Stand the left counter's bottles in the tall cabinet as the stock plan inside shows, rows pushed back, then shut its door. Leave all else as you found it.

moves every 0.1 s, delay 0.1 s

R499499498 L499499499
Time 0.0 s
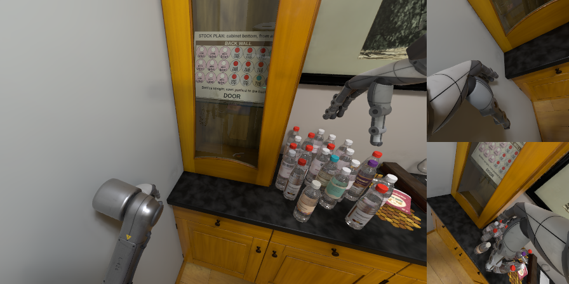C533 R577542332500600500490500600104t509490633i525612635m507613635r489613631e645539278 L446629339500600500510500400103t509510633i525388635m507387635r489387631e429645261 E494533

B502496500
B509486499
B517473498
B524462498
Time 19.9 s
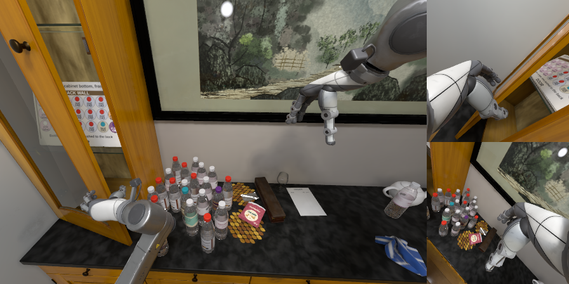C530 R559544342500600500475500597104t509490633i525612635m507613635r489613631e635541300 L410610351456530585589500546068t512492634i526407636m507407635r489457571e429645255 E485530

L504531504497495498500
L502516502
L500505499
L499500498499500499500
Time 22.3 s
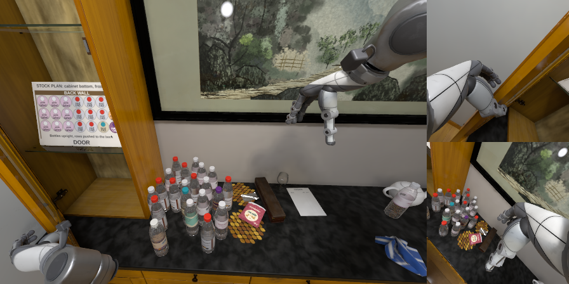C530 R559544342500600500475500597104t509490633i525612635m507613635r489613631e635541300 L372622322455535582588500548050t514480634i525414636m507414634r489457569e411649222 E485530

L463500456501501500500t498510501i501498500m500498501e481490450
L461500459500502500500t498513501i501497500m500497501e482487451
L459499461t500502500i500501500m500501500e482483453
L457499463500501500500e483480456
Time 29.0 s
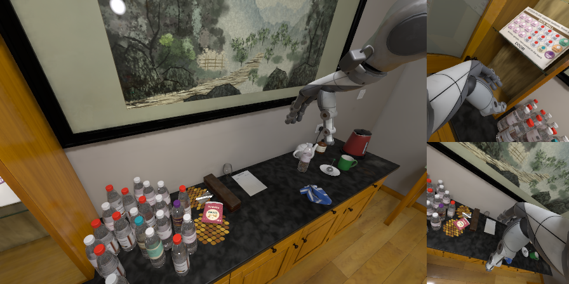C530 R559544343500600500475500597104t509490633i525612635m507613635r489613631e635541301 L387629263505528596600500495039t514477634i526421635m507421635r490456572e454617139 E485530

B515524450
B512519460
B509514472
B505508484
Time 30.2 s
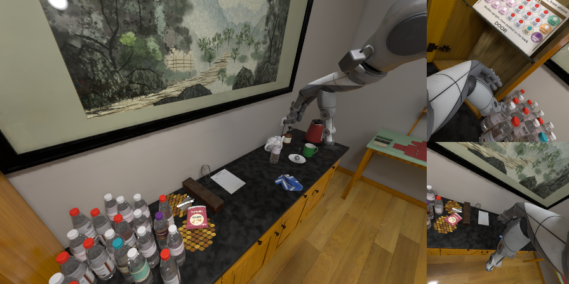C530 R559544343500600500475500597104t509490633i525612635m507613635r489613631e635541301 L387629262505528596600500495039t514477634i526421635m507421635r490456572e454617139 E485530

E561529
E589543
E601549
E592545
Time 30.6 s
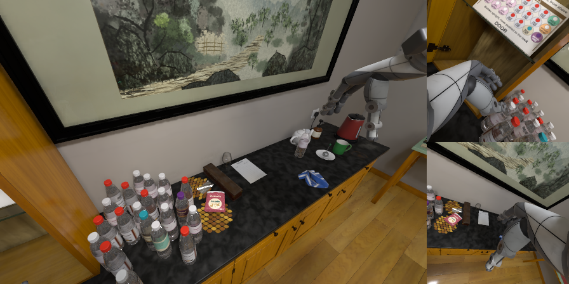C536 R581541330500600500495500600104t509490633i525612635m507613635r489613631e647539273 L397626285524528593597500475039t514477634i526421635m507421635r490456572e437615151 E497536

E563531
hold
hold
hold
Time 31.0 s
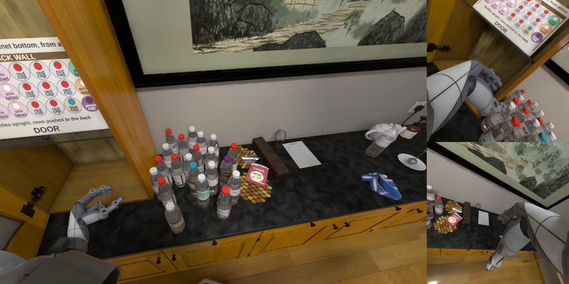C545 R609538301500600500526500597104t509490633i525612635m507613635r489613631e654535227 L420623317552528581584500446039t514477634i526421635m507421635r490456572e416611176 E515545

hold
hold
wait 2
Le493497500
Le484493501
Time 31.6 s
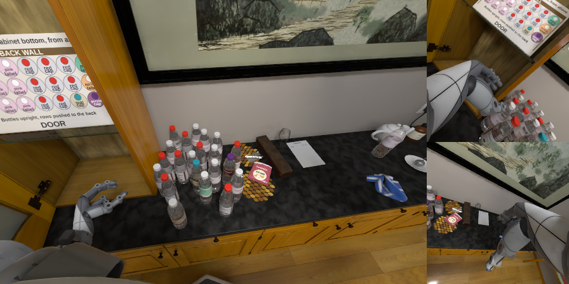C545 R610538299500600500528500596104t509490633i525612635m507613635r489613631e654535225 L421623318553528580583500445039t514477634i526421635m507421635r490456572e416611177 E516545

Le478491502
Le474489503
Le471487505
L500502500500499500500e474489507
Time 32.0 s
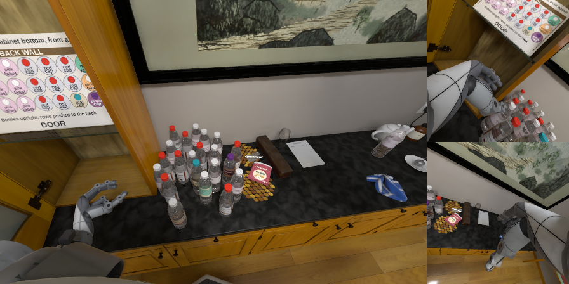C545 R610538299500600500528500596104t509490633i525612635m507613635r489613631e654535225 L421623318553528580583500445039t514477634i526421635m507421635r490456572e407608178 E516545

L507507502499496501500e490502508
L514513505498492501500e506517511
L522517507496488502500e520530515
L527518508495485502500e534538518
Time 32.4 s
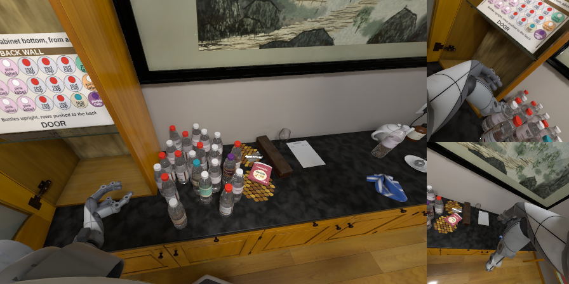C545 R610538299500600500528500596104t509490633i525612635m507613635r489613631e655535225 L425627319545530584588500453039t514477634i526421635m507421635r490456572e403609182 E516545

L530515509494484502500e539540523
L531512509494483502500e535539531
L530509509493483502500e533538538
L530507510493484501500e535536542
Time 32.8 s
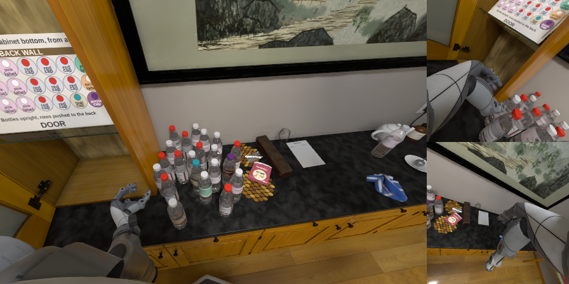C545 R610538299500600500528500596104t509490633i525612635m507613635r489613631e654535225 L437633323522538590597500476039t514477634i526421635m507421635r490456572e418625191 E516545

L530504510494484500500e537533545
L528502509494484500500e536528546
L523500507495487500500e529522542
L516499505496491500500e520514532
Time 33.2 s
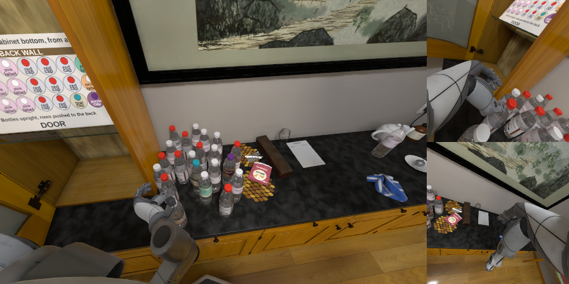C545 R610538299500600500528500596104t509490633i525612635m507613635r489613631e654535224 L449635327500546589600500500039t514477634i526421635m507421635r490456572e433639209 E516545

L507500502e511507518
L500500500499499500500e504502506
L498500499
hold
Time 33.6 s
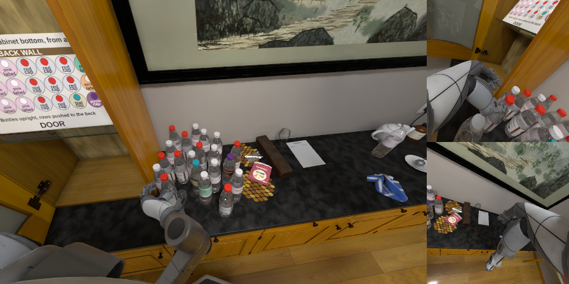C545 R610538299500600500528500596104t509490633i525612635m507613635r489613631e654535224 L452635328495549587600500506039t514477634i526421635m507421635r490456572e438643217 E516545

L499502503e497502506
L497508513e486506521
L495515522e484507528
L493518528e491506527
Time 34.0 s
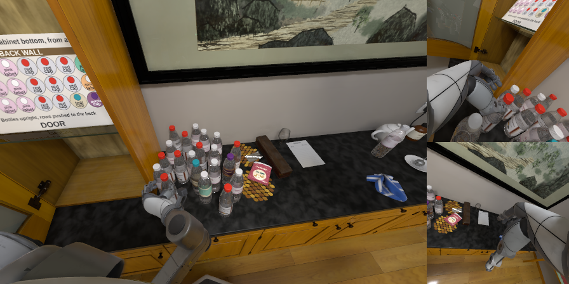C545 R610538299500600500528500596104t509490633i525612635m507613635r489613631e654535225 L452638332495548587600500505039t514477634i526421635m507421635r490456572e435643222 E516545

L493518527t500498500i500502500m500502500e497504522
L495513519t500495500i500501500r500500499e499503516
L497508511t500499500i500499500m500500501
Lt500498500i500501500m500501500
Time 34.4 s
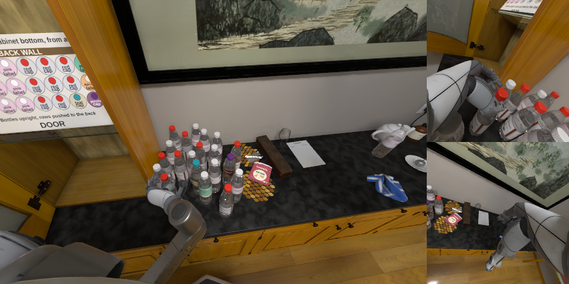C545 R610538299500600500528500596104t509490633i525612635m507613635r489613631e654535224 L450645342495548587600500506035t514475634i526423635m507423635r490456571e433645230 E516545

Lt500501500
L498500499i500500501r500500501
Lt500497500i500502500m500504500
Lt501493500i500506500m500507500
Lt502490500i500510499m500510500
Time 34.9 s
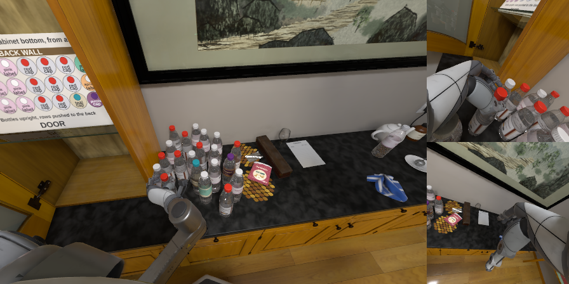C545 R610538299500600500528500596104t509490633i525612635m507613635r489613631e654535224 L450645343495549587600500505035t514475634i526422636m507424635r490456571e433646232 E516545

Lt500501500i500505500m500505500
Li500499500
Lt501492498i499502499m500502499r500500499
Lt502482496i499507498m500506497r500500497
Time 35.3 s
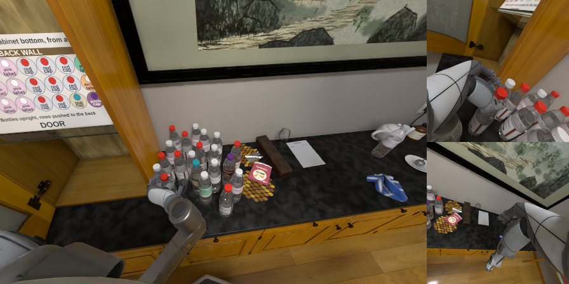C545 R610538299500600500528500596104t509490633i525612635m507613635r489613631e654535224 L450645343495549587600500505027t515473634i526428636m507431636r490456572e433646232 E516545

Lt502475493i498512497m499510496
L499497500t502477493m499510495r500500497
L499495499t502478493i499512497m499511496r500500497e494500507
L499492499t502478493r500500497e490500510
